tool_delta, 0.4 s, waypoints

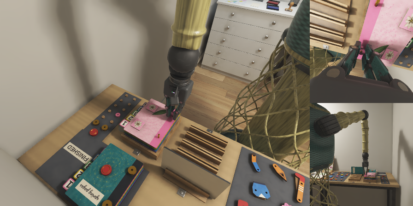R 86 472 408, 0 100 0, -85 0 52, 15. Base. Camera 1375, 2 72 69, 100 -3 0

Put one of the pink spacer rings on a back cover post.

R500501504500500500497 B500500500
